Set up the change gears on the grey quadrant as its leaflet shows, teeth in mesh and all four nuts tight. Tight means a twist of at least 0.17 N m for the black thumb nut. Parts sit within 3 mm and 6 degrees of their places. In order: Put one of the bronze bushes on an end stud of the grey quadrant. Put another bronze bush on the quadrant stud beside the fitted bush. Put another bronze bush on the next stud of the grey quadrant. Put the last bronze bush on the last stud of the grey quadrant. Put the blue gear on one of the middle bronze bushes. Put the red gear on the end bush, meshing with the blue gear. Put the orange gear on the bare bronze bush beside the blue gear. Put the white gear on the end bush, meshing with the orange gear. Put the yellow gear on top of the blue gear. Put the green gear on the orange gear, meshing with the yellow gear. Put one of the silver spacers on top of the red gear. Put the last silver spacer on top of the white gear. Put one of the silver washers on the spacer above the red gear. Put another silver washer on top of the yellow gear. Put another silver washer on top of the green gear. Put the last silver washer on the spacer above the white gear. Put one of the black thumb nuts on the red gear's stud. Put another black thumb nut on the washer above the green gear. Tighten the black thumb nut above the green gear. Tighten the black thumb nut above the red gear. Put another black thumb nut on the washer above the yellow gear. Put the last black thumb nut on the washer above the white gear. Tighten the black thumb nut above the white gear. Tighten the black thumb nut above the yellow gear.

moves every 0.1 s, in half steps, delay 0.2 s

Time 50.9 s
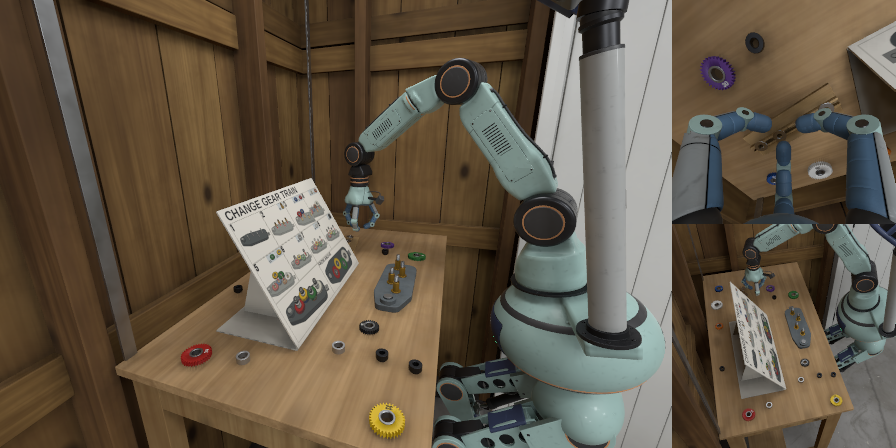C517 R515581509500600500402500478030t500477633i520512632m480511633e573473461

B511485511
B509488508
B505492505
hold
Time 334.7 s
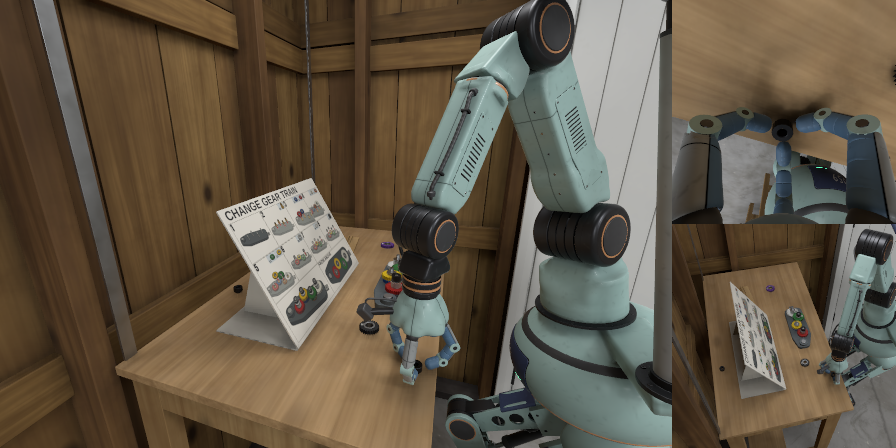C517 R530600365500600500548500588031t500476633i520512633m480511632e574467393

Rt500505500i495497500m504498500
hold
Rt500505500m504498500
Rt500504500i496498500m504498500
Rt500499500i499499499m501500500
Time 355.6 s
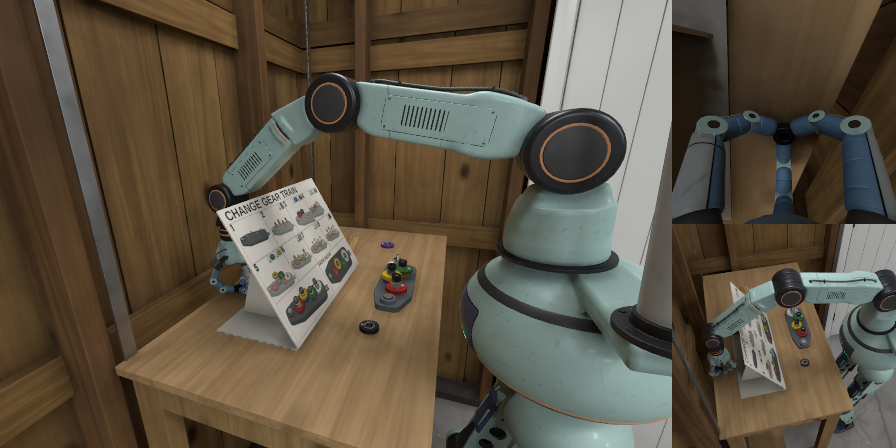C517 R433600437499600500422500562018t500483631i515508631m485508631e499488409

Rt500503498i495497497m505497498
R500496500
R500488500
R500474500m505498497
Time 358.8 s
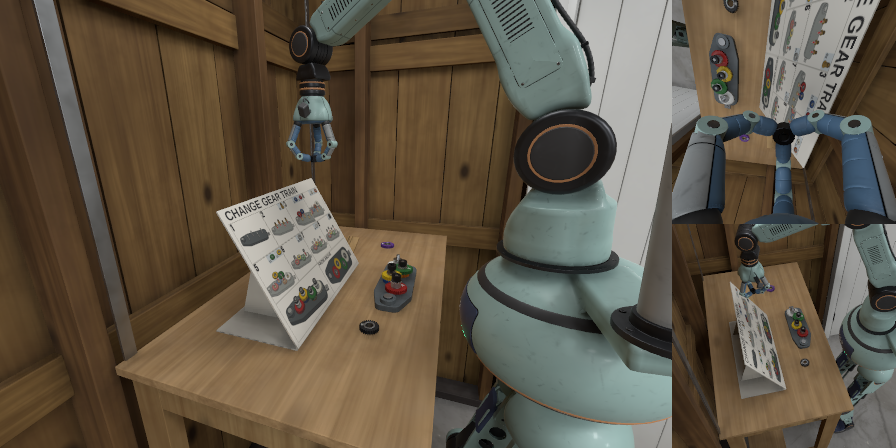C517 R489518449499600500422500562017t500483631i515508631m486508631e552423398

R589500519m506496496
R589500519
R587500520
R587504520
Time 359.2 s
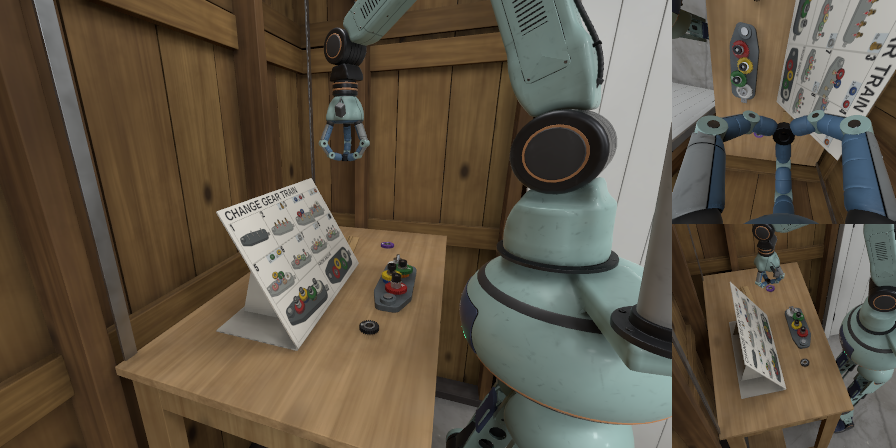C517 R508518453499600500422500562017t500483632i515508631m485507631e562419394

R583514518
R577528516
R570546516
R558562512
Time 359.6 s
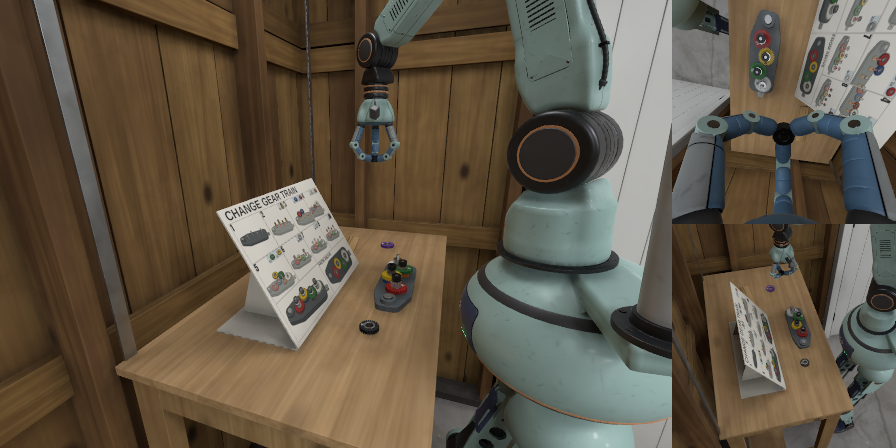C517 R527521457499600499422500562017t500483632i515508631m485507631e568417392

R546572508
R536580508
R528584506
R519586504
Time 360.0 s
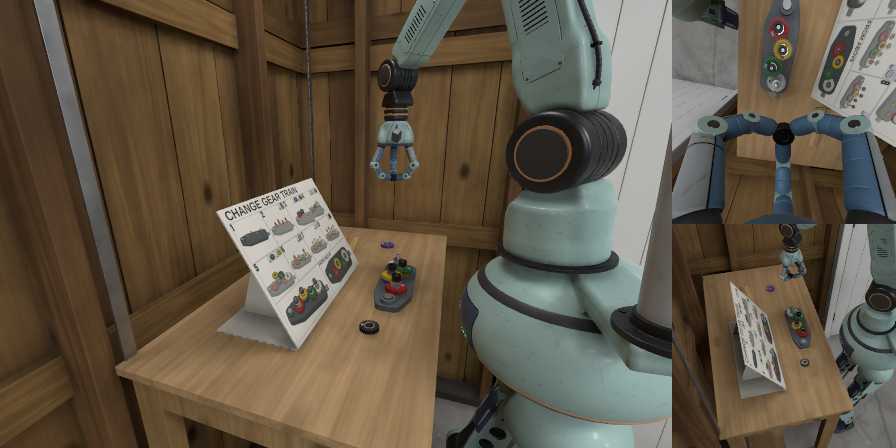C517 R537534459499600499422500562017t500483632i515507631m485507631e568418396

R515588505
R511588502
R507586500t500506496i493495496m506497497
R504584499
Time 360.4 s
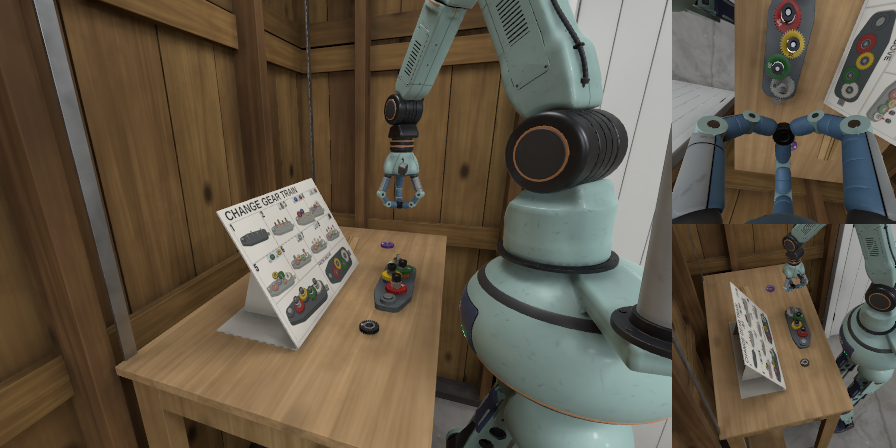C517 R541556460500600499422501562017t500483632i515507631m485507631e562425411

R503580501
R500568500
R500550500
R500530500
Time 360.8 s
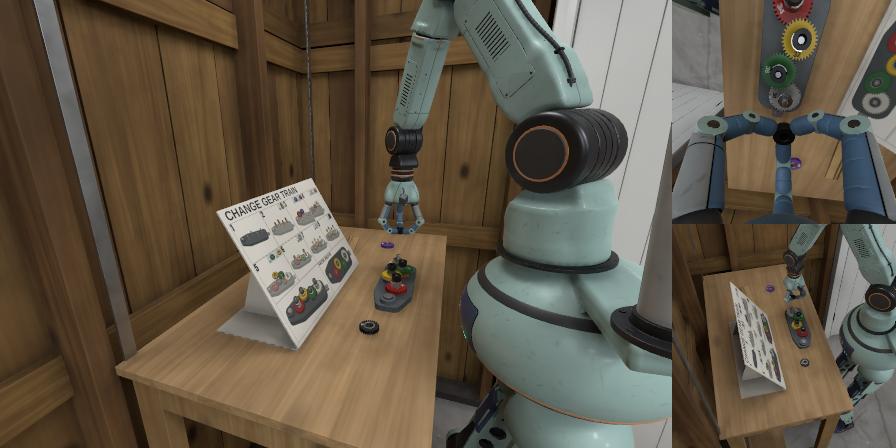C517 R542573460500600499422501562017t500483631i515507631m485508631e556433423

R500514500t500504497i495496496m505497497
Rt500503498i496497497m503498499
hold
R500498500
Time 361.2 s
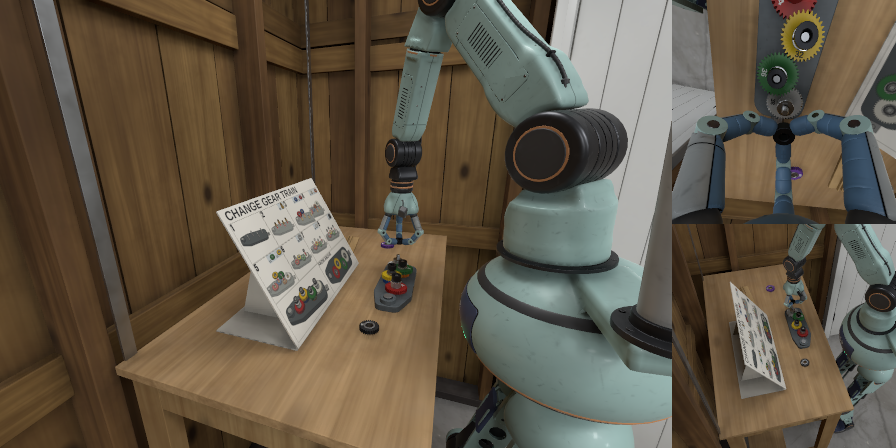C517 R542577460500600499422500562018t500483631i515507631m485508631e554436426

Rm504498497
hold
hold
R497510499
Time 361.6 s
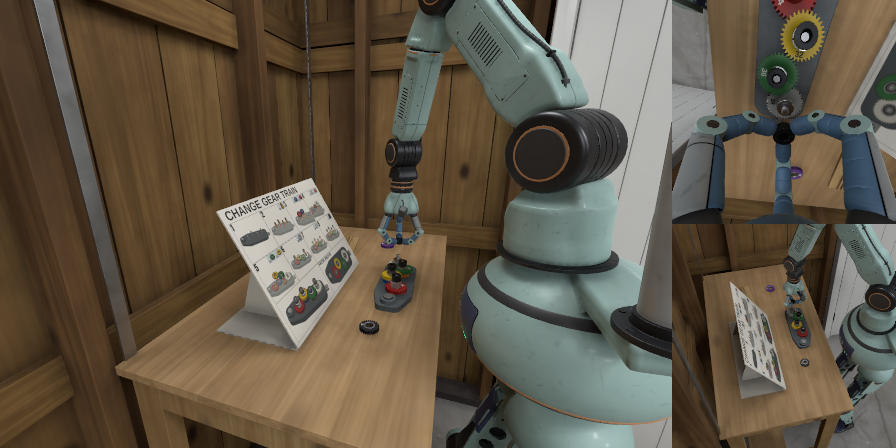C517 R542577460500600500422500562018t500483631i515507631m485508632e554435426

R497520499
R497526499i495497497m504497498
R500528500t500504498
R500524500
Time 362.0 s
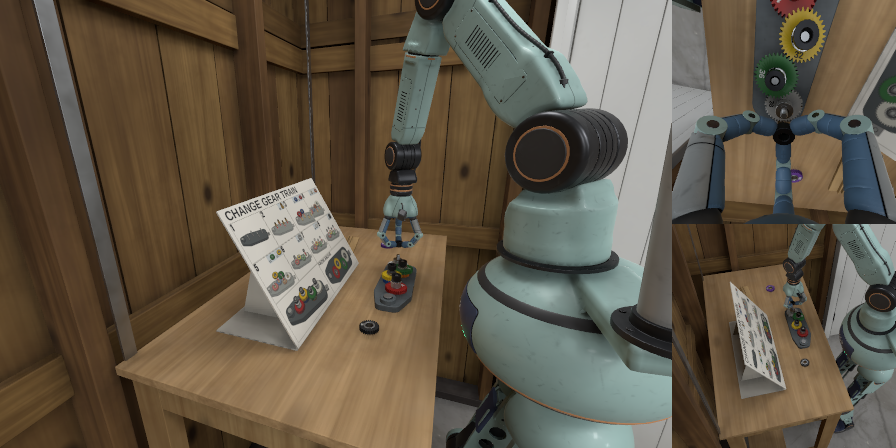C517 R541581460500600499422500562018t500483631i515507631m485508631e553438428

R500516500
R500512500
R500510500
R500510500
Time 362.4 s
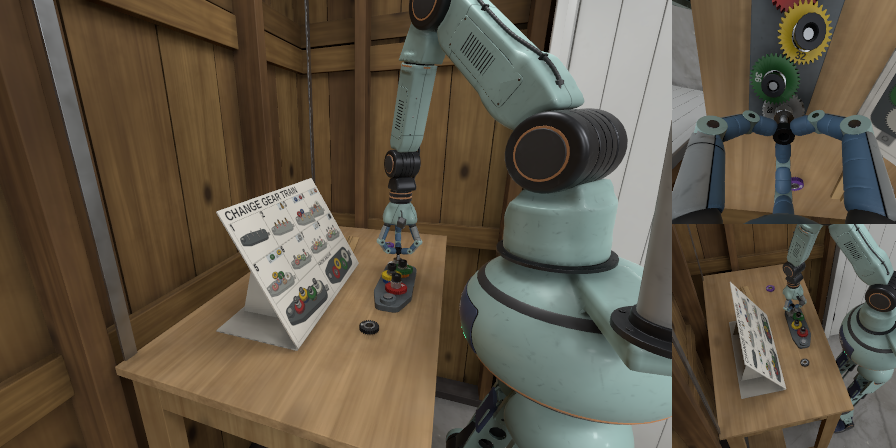C517 R541585460500600500422500562018t500483631i515508631m485508632e551441431

R500510500
R500512500m505497497
R498510501
R499504503i494497496
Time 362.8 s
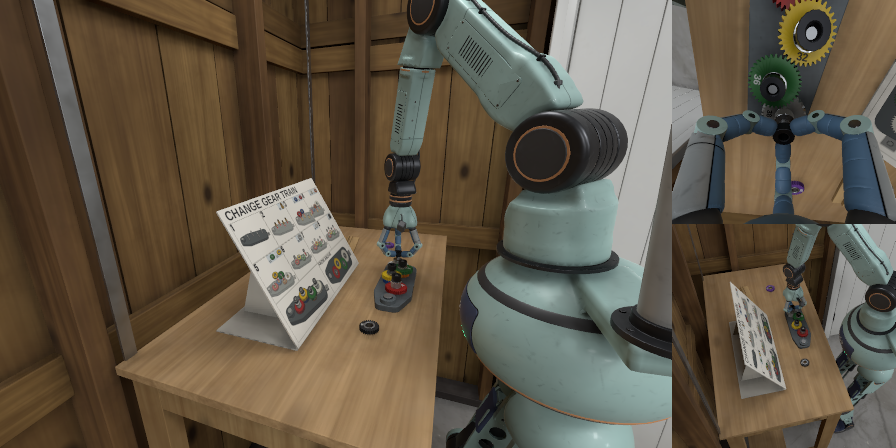C517 R541587459500600499422500562018t500483631i515507631m485507631e550442432

Rt500505497i493496496m505497497
Rt500507496i491496495m507497496
Ri491495495m508496496
Rt500505497i493496496m506497497
Rt500502499i498499499m502499499
Rt500499500i501500500m499500500
Rt500497500i503502500m497502500
Rt500497500
hold
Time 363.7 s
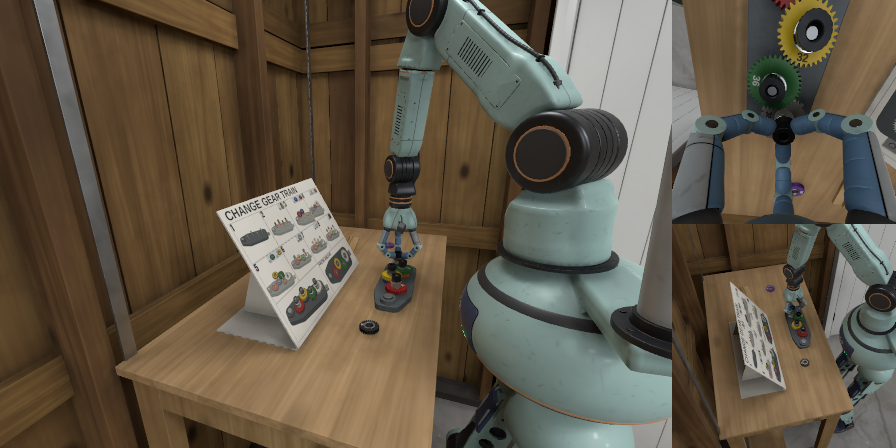C517 R541588460500600500422500562020t500481631i517508631m485508631e550443432

hold
Rm499500500
Ri500501501m499501501
R500498500t500499501i501501501m498502501
R500492500i501502501
R500478500t500499501i501501501m498502501
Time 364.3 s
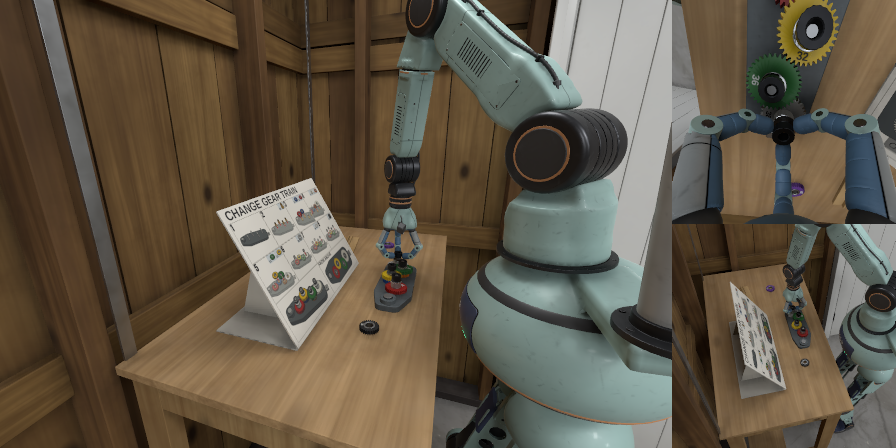C517 R541588460500600500422500562026t500479631i518510631m482510631e550443433

R502464499m499501501
R502456499500502500500
R502458499
R500474500i500501500
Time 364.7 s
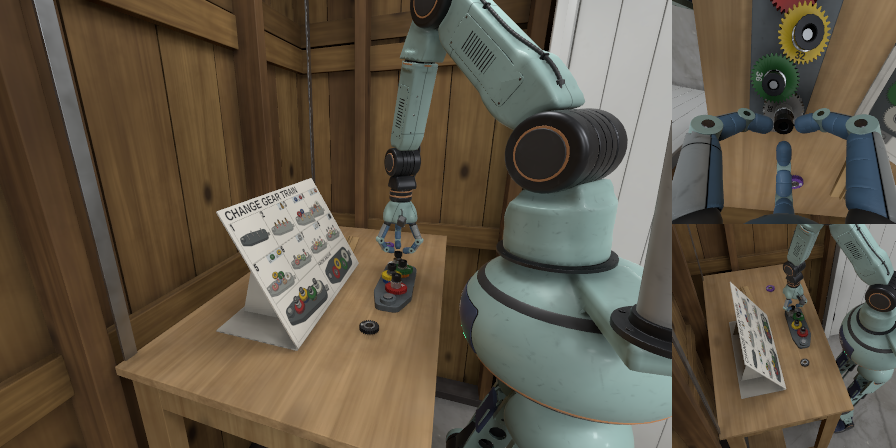C517 R541581460500600500422500563028t500478632i519511632m481511632e553438428

hold
hold
R500500500
Rt500499501i501500501
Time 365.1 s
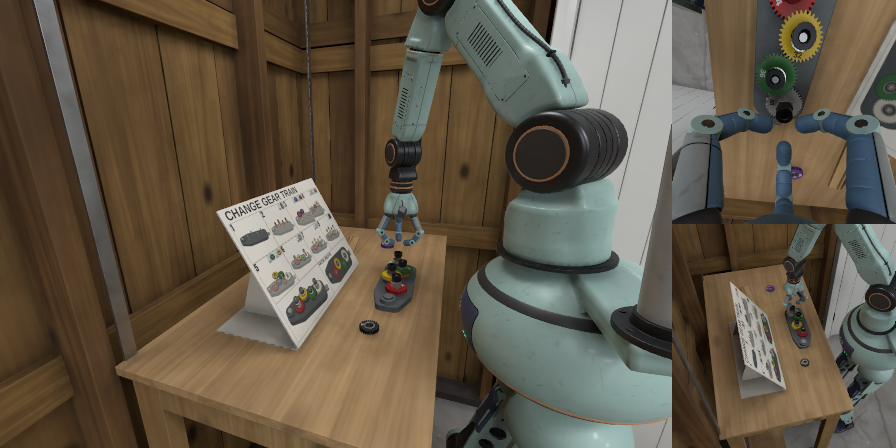C517 R541578460500600500422500563029t500478632i519511632m480511632e554436426

Rt500493506i506503506m494504506
Rt500476515i522512515m478513515
Rt500460515i537521515m463521515
Rt500451508i544525508m456525508
Rt500466501i530518501m470517501
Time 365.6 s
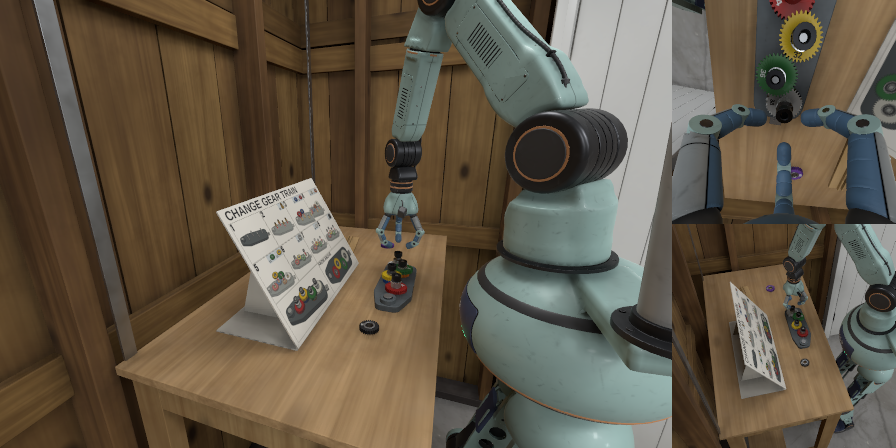C517 R541577460500600500422500563071t500456646i538522646m462522646e554435426

Rt500478497i519511497m481511497
Rt500491498
Ri504502499m496502499
hold
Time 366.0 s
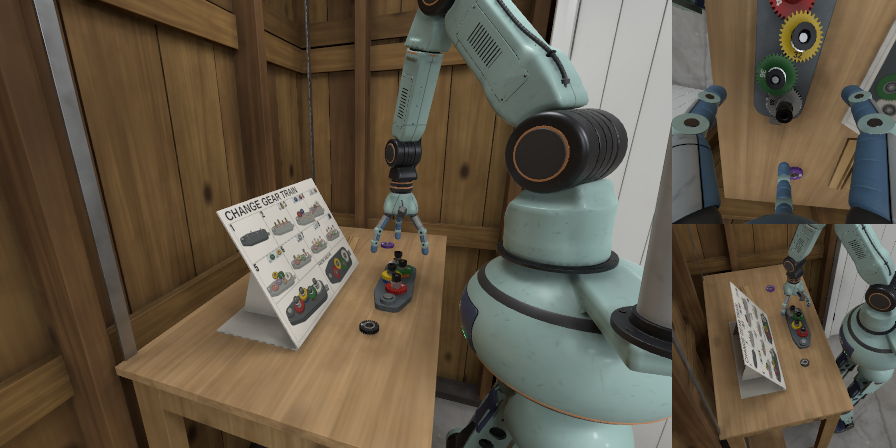C517 R541577460500600500422500563142t500419647i570540647m430540647e554435426

R500500500502494499500t500506500i495497500m506497500
R500500500502472499500t500515500i489494500m511494500
R500500500500448500500t500513500i490494500m510494500
R500500500500436500500t500510500i491495500m510494500
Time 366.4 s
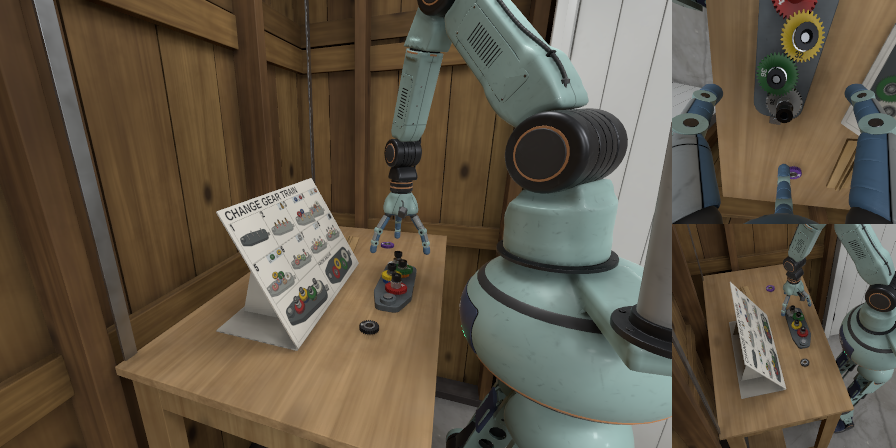C517 R541577460500600500417500556136t500424647i566538647m435538647e554435425

R500500500500432500500t500505500i490495500m510494500
R500500500500434500500t500504500i490494500m510494500
R500498500500434500500t500504500i491494500m510494500
R500498500500434500500t500506500i491494500m510494500
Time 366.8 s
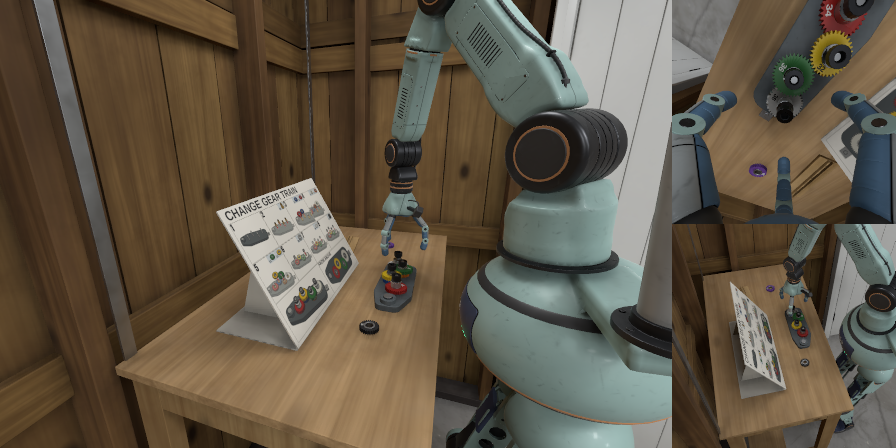C517 R541577460500600500400500510110t500435647i554531647m447530647e554435425

R500500500500432500500t500507500i490494500m510494500
R500500500500434500500t500508500i490495500m510494500
R500500500500438500500t500509500i490495500m510494500
R500500500502462499500t500509500i490494500m511494500
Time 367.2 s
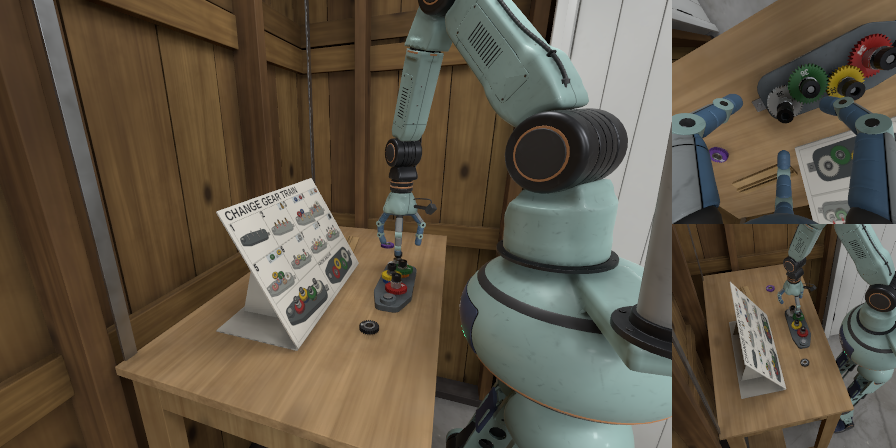C517 R541577460500600500406500466090t500442647i544525647m457525647e554435425

R500500500502486499500t500509500i490494500m511494500
R500500500500498500500t500511500i489494500m511494500
Rt500512500i489494500m511494500
Rt500512500i489494500m506497500
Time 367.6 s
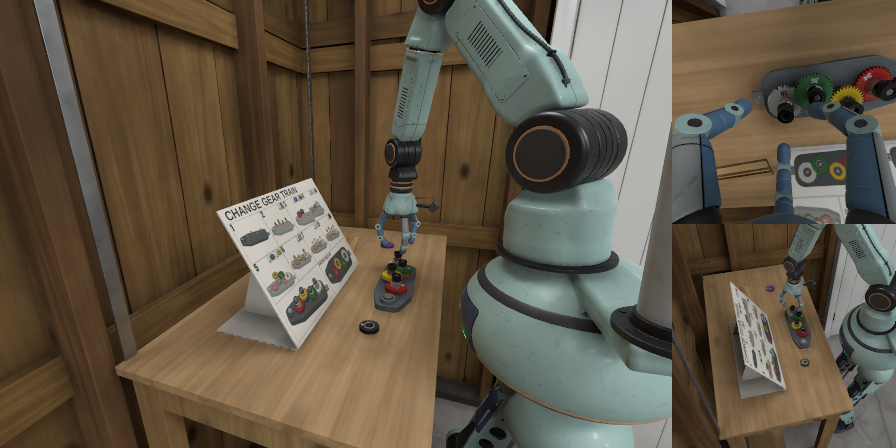C517 R541577460500600501416500445062t500454647i532518647m470517647e554435425

Rt500512500i495497500m505497500
Rt500513500i496497500m503498500
Rt500503499i495497498m505497498
Rt500509497i485491494m515492494
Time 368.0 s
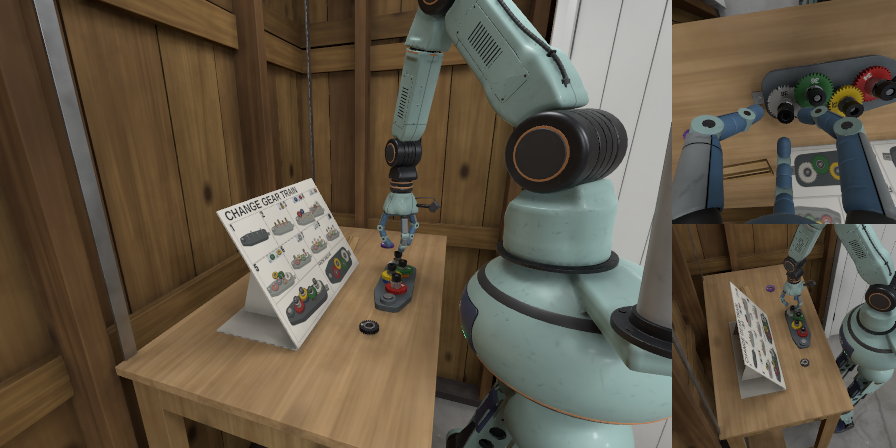C517 R541577460500600500416500445041t500467647i523513647m477513647e554435425

R500504500t500504499i495498498m504498498
R499514498t500512497i490495496m510494496
R499524496t500501501i507504503m493504503
R501528497t500499502
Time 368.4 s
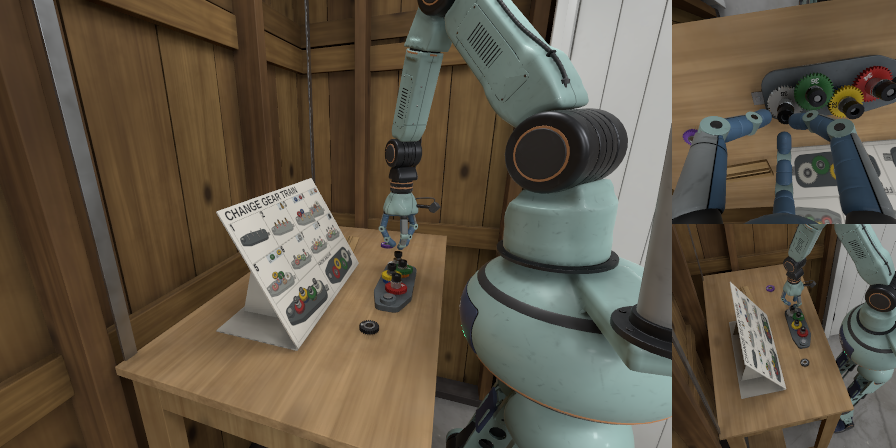C517 R541579460500600500416500445021t500477645i513508644m486508643e554436426

R502524499
R500514500t500498501
R500504500
hold
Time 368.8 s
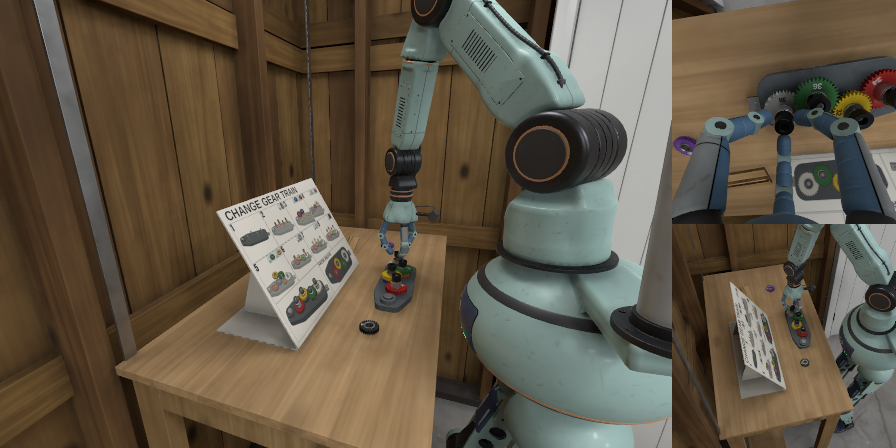C517 R541583459500600500416500445030t500476647i520511646m480511646e552439429

hold
Rt500505500i496498500m504498500
hold
Rt500505500
Rt500505500i496498500m504498500
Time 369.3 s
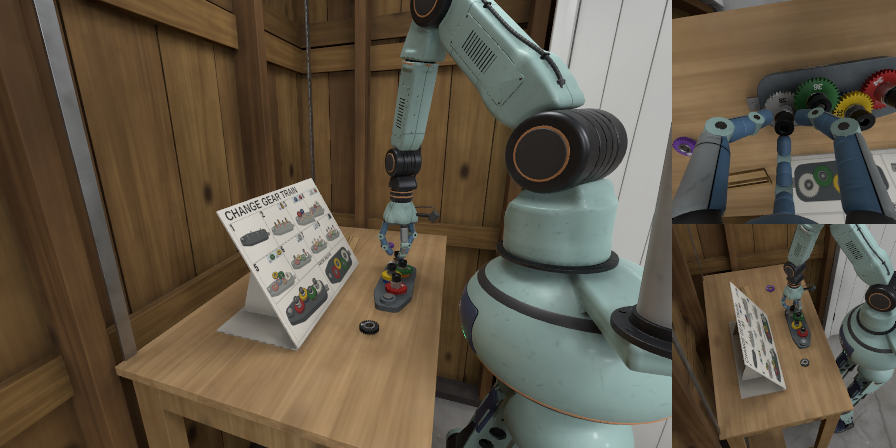C517 R541583459500600500416500445026t500479647i518510647m482511646e552439429

Rt500505500i496498500m504498500
Rt500505500i496497500m499500500
Rt500503498i496498498m504498498
Rt500506496i491495495m509495495
Rt500509495i488493493m513492493
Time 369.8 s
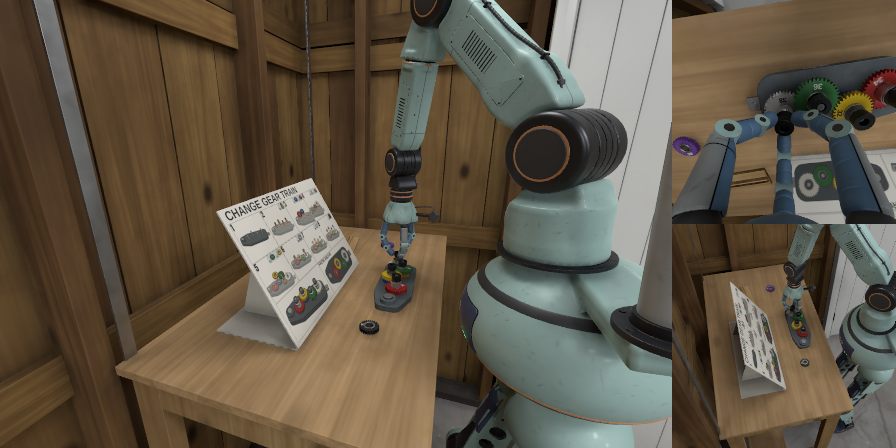C517 R541583459500600500416500445020t500483647i515509647m483510647e552439429

Rt500507497i491494495m510494495
Rm509495496
hold
Rt500507497m510495496
Ri491495495
Ri490494495m510495495
R500500500500510500500t500508496i490494494m511495494
R498500501500548500500
R497500499500586500500i489494494
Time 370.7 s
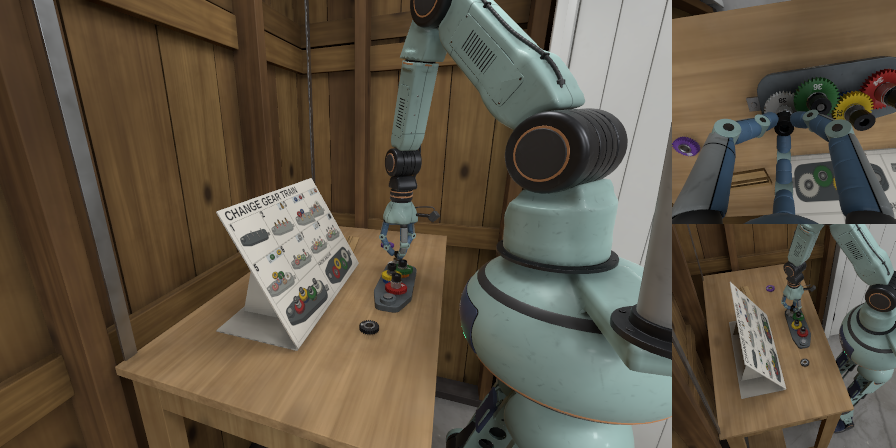C517 R541583459500600500415500448018t500484646i515508646m485509646e552439429

R497500499500604500500t500509496i487495494m510493495
R497500499498606501500t500510495i486495493m510492494
R498500501498606501500
R498500501500606500500
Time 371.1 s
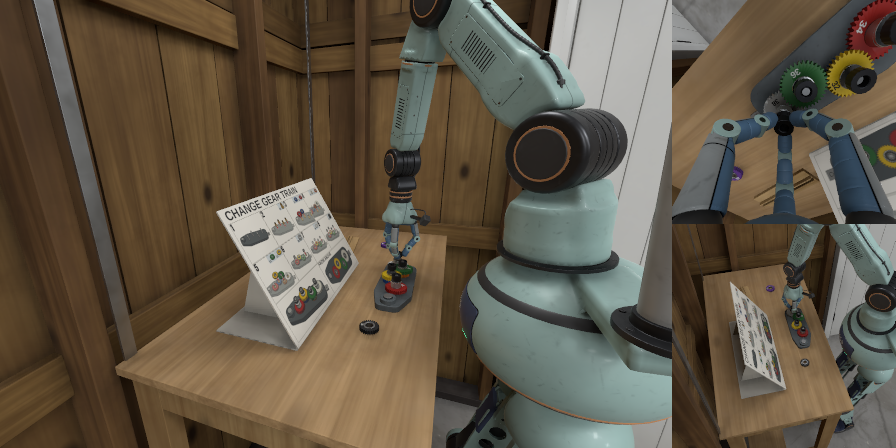C517 R541584459500600500401500516017t500483646i515507646m486509646e552439429

R498500501500606500500
R500500500500606500500
R500500500500608500500
R498500501500608500500
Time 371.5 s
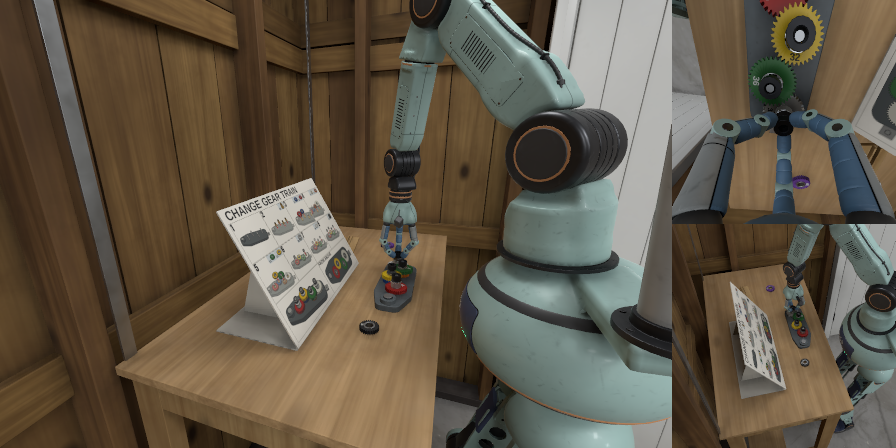C517 R541584459500600500442500581017t500483646i515507646m485509645e551440430

R498500501500606500500
R500500500501606502500
R500500500501606502500
R500500500500606500500
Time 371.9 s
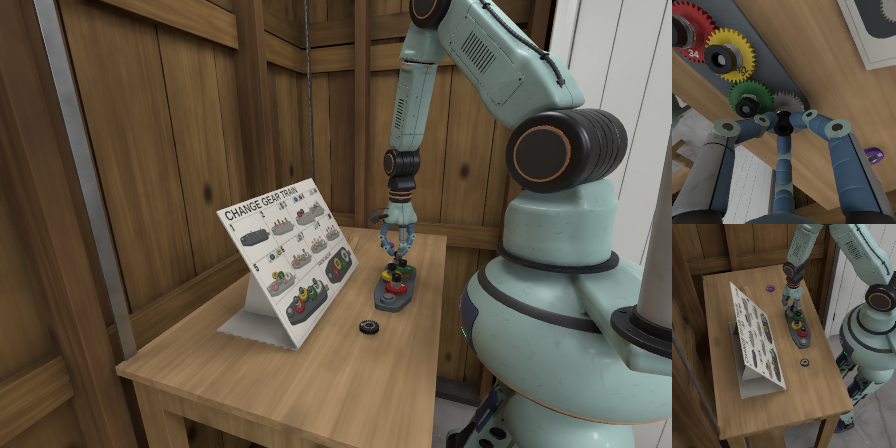C517 R541584459500600500518500598017t500484646i514508646m485509646e551440430

R500500500500606500500
R500500500500606500500
R500500500500606500500
R500500500500606500500
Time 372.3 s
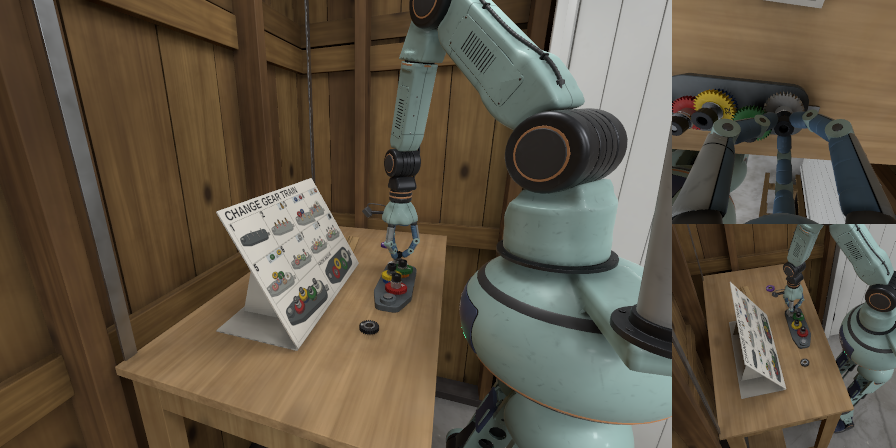C517 R541584459500600500583500556017t500484646i514508646m485509646e551440430

R500500500500608500500i487495494m511491494
R499500498500606500500
R499500498500606500500
R500500500500606500500
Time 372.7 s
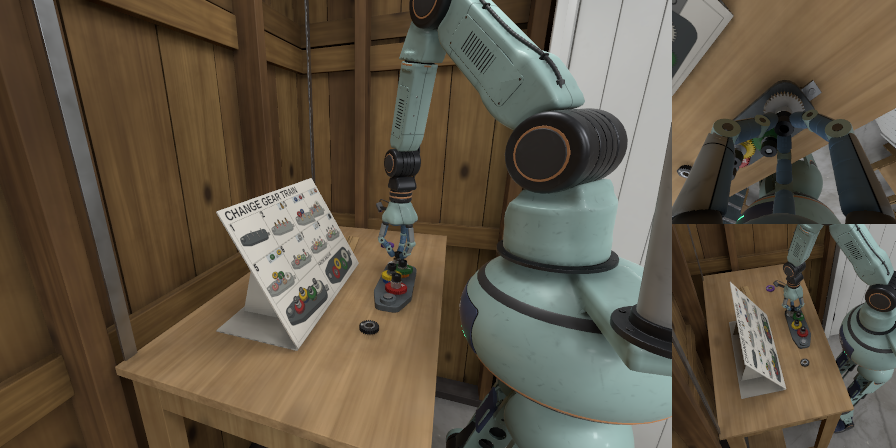C517 R541584459500600500598500480017t500484646i515508646m485509646e551440430

R500500500500606500500
R499500498500596500500
R499500498500558500500
R499500498500520500500
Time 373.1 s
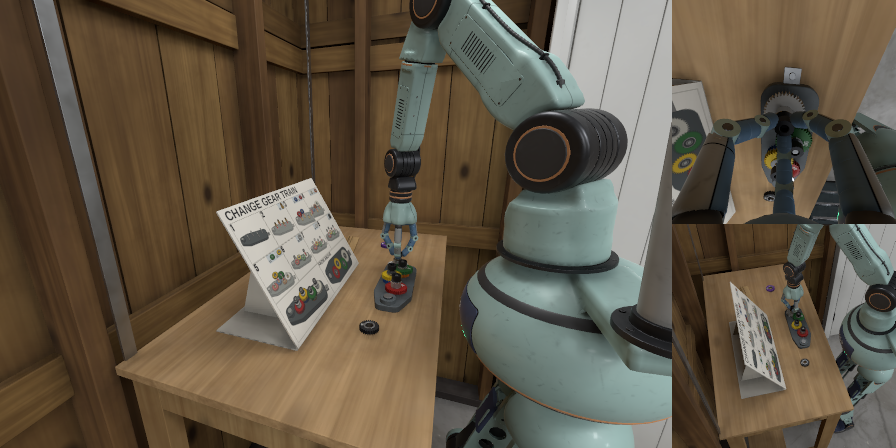C517 R541584459500600500563500422017t500484646i515508646m485509646e552440430

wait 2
Rt500507497i490496495m507494496
Rt500502499i497499499m502498499
R500500500t500499500i501501500m499501500
Rt500497500i503502500m497502500
Rt500497500
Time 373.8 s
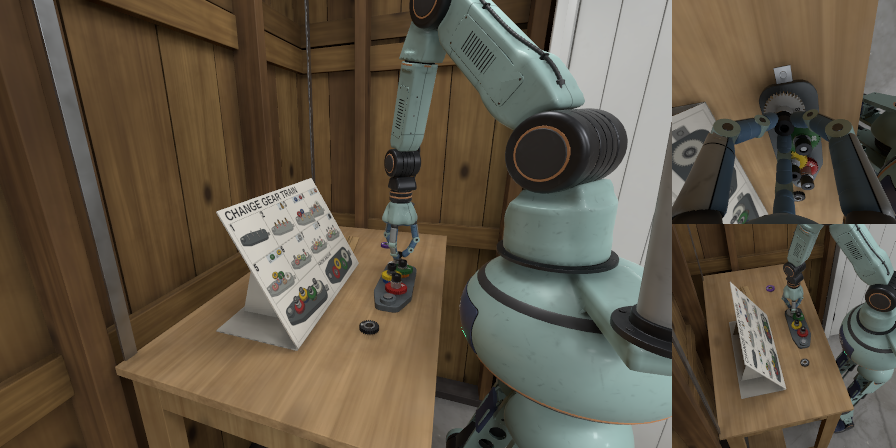C517 R541584459500600500549500413019t500483646i516508646m485509646e551440430

hold
Rt500498500i502501500
Rt500498500m498500500
R500500500500490500500i501501500m498500500
R500500500500448500500m498500501
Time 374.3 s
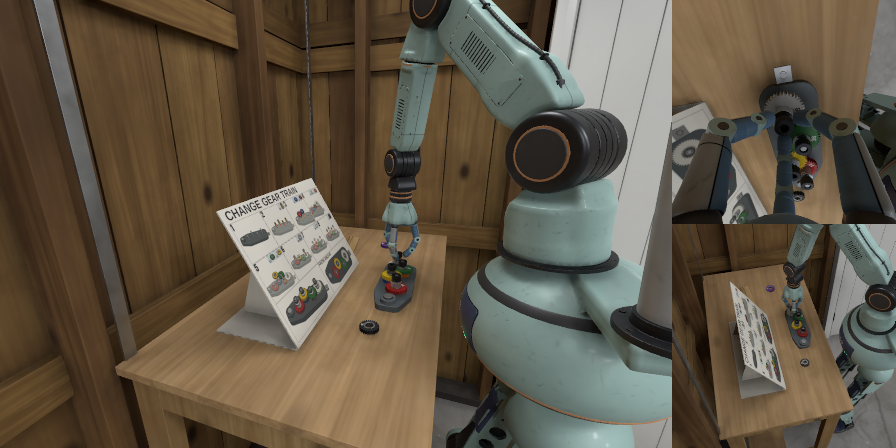C517 R541584459500600500549500413026t500479646i519510646m482511646e552440430

R500500500500408500500m499501501
R500500500500392500500
R500500500500390500500
R500500500500388500500
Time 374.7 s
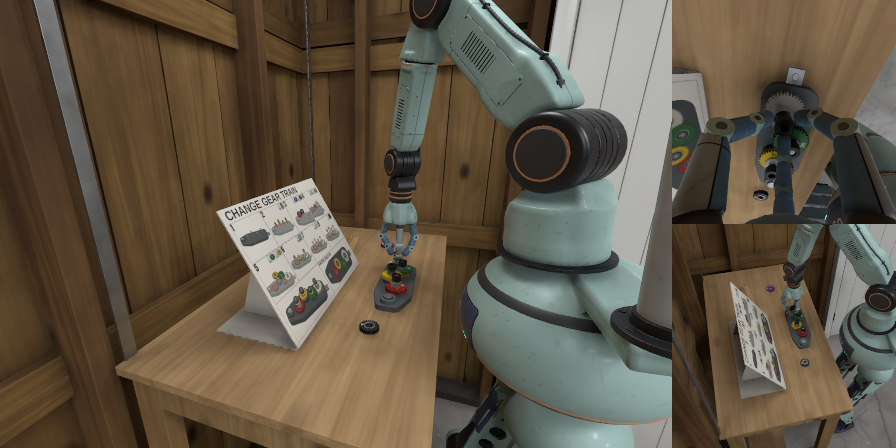C517 R541584459500600500583500444028t500478646i519511646m480511646e551440430

R500500500500388500500
R500500500500388500500
R500500500500388500500
R500500500500390500500
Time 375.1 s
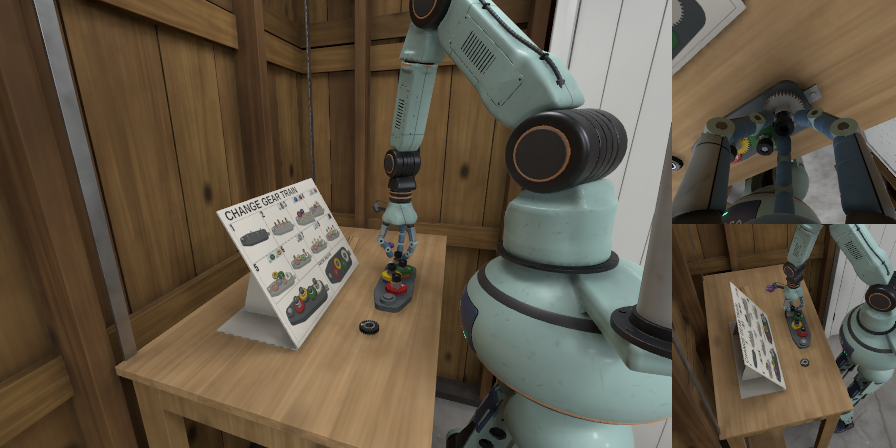C517 R541584459500600500597500524028t500478646i519511646m480512647e551440430

R500500500500390500500
R500498500500390500500
R500498500500388500500
R500500500500388500500
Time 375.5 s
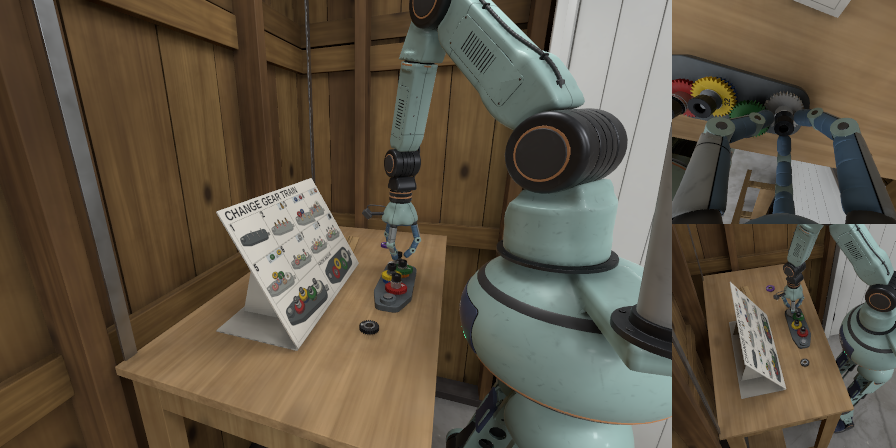C517 R541584459500600500538500592028t500478646i519511646m480512647e551440430

R500500500500388500500
R500500500500390500500
R500500500500390500500
R500500500499390498500
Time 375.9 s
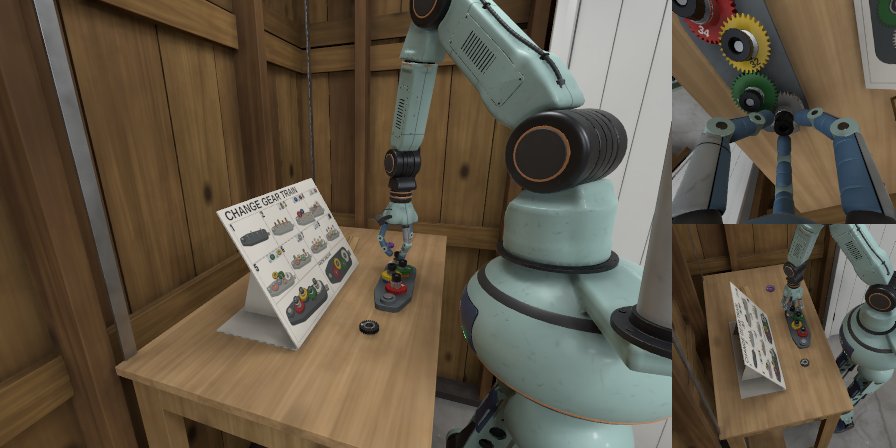C517 R541584459500600500457500590028t500478646i519511646m480512647e552439429

R500500500499388498500
R500500500500388500500
R500500500500388500500
R500500500500390500500
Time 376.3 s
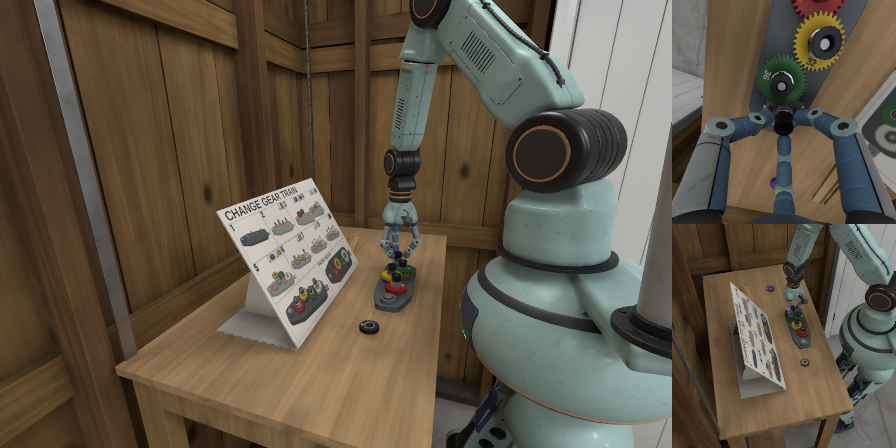C517 R541584459500600500404500529028t500478646i519511646m480512647e552440430

R500500500500390500500
R500500500500388500500
R500500500500388500500
R500500500500390500500
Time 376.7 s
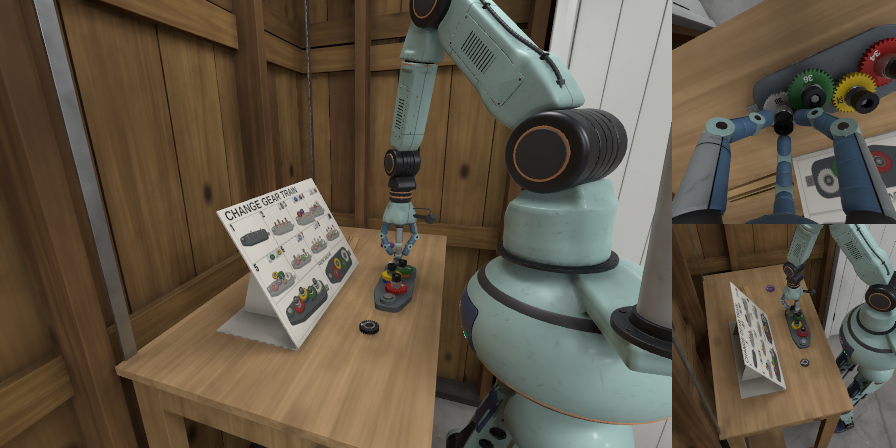C517 R541584459500600500409500458028t500478646i519511646m480512647e552440430

R500500500500388500500
R500500500500388500500
R500500500500400500500
R500500500500440500500
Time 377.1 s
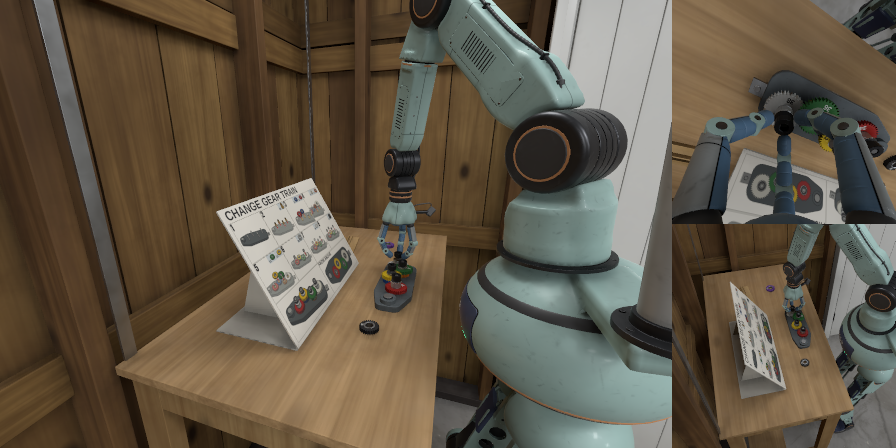C517 R541584459500600500481500402028t500478646i519511646m480512647e552440430

hold
hold
Rm501499500
Rt500504500i496498500m504497500
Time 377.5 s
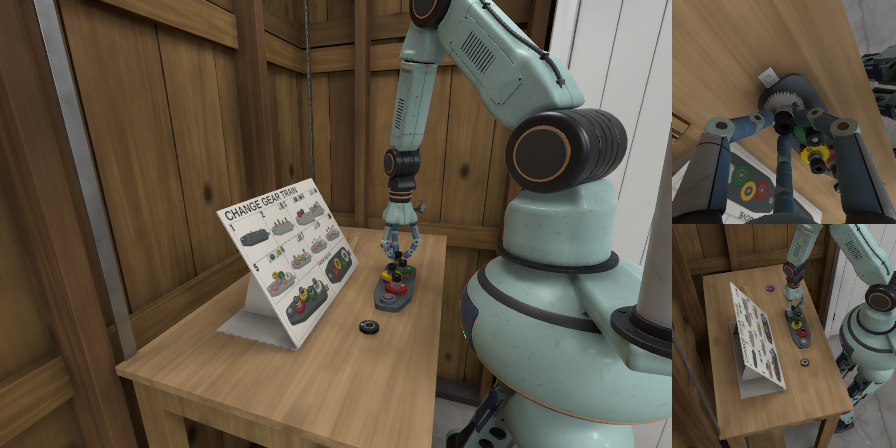C517 R541584459500600500507500400028t500478646i519511646m481511647e551440430

hold
Rm504497500
Rt500504501i496498500m505498500
Rt500499500i501500500m505498500
Rt500502499i497498498m504498498
Rt500506497i491495496m508495495
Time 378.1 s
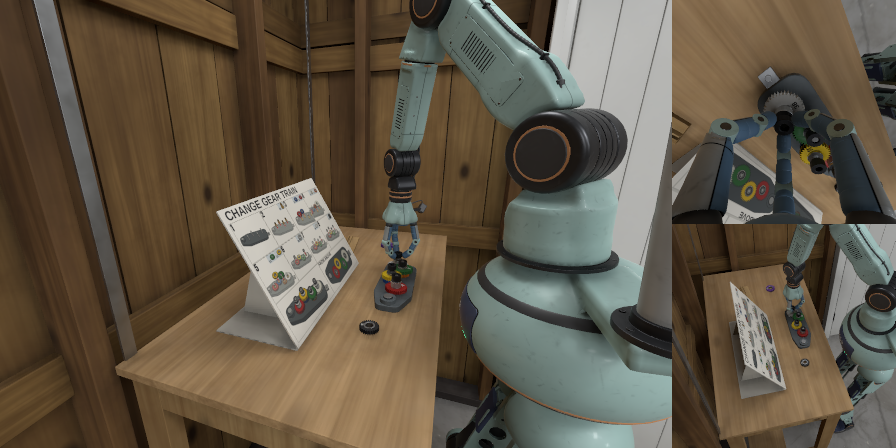C517 R541584459500600500507500400020t500482647i516509647m485509647e551440430

Rt500508497i490494495m509494494
R500500500500528500500t500507497m509495495
R500500500500572500500
R500500500500600500500
R500500500500612500500t500507497i490496495m509494495
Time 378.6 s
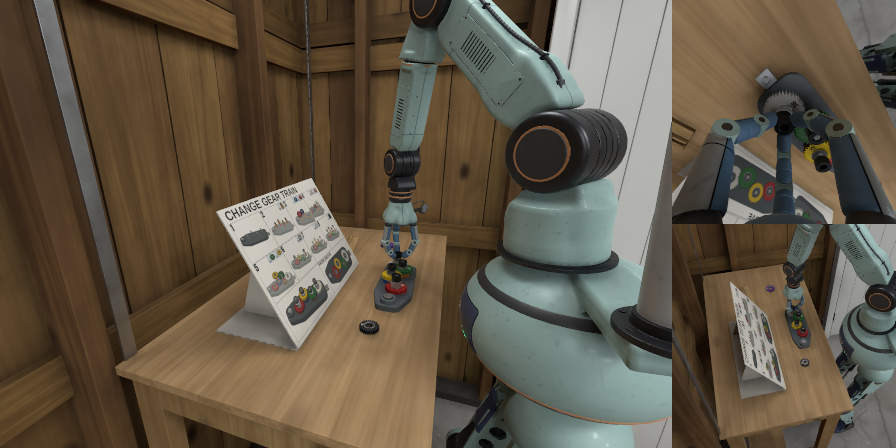C517 R541584459500600500482500402018t500483646i515508646m486508646e551440430

R500500500500612500500t500508496i488495494m510493494
R500500500500612500500t500509496i487494494m511492494
R500500500500610500500m512492493
R500500500500610500500
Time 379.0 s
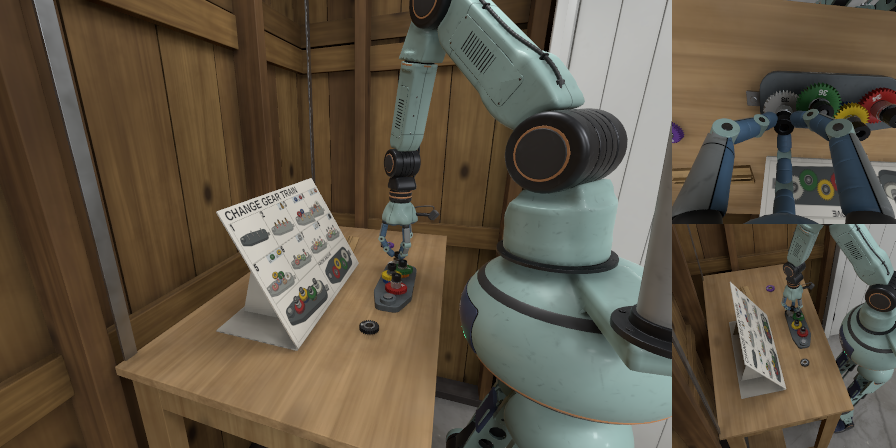C517 R541584459500600500415500447018t500483646i515508646m486508646e551440430

R500500500500612500500
R500500500500610500500
R500500500500610500500
R500500500500610500500
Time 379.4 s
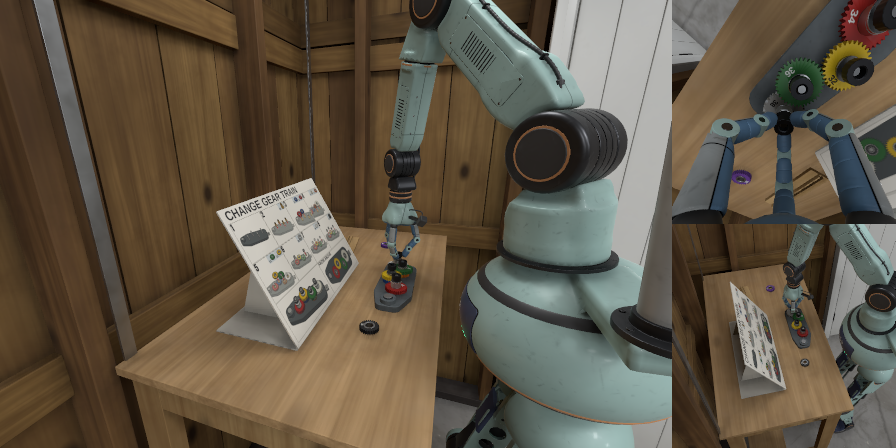C517 R541584459500600500404500527017t500483646i515508646m486508646e551440430

R499500498500610500500
R499500498500612500500
R500500500500612500500
R500500500500612500500i487495493m512491493
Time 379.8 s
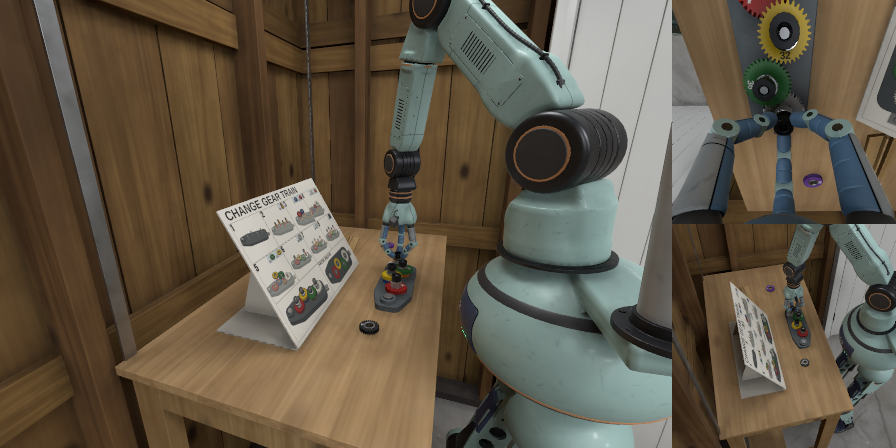C517 R541584459500600500455500589017t500483646i515508646m486508646e551440430

R499500498501610502500
R499500498501612502500
R500498500500610500500
R500500500500612500500
